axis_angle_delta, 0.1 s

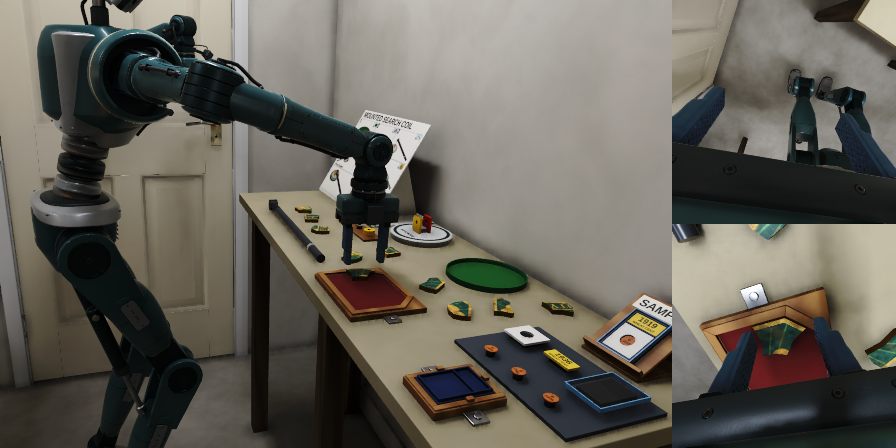R 355 -589 45, -1 -1 -100, 95 -31 0, 57. L 316 281 277, 1 1 -100, 0 -100 -1, 110. Base. Camera -241 -1322 392, 56 78 -29, 82 -57 5

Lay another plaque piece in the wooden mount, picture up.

right position: 3.0 1.9 0.2; rotation: 0.00 0.01 -1.00 17.0
left position: 0.0 0.0 0.0
base: 0.0 0.0 0.0
